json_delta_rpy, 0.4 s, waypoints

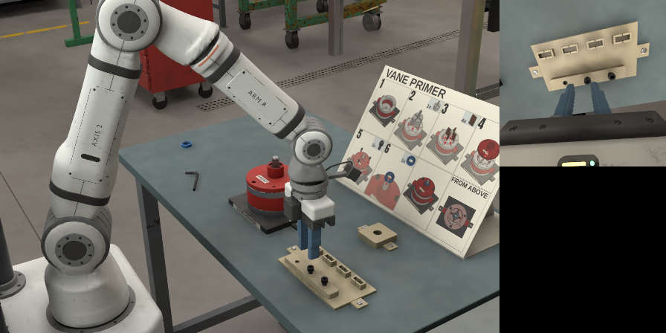R 453 -142 920, 0 0 -100, -6 -100 0, 26. Camera -119 -1048 1632, 40 80 -45, 88 -47 -4

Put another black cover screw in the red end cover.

{"arm": {"position": {"x": -1.9, "y": -7.6, "z": -16.8}, "rotation": {"roll": -0.1, "pitch": 0.1, "yaw": 3.1}}}
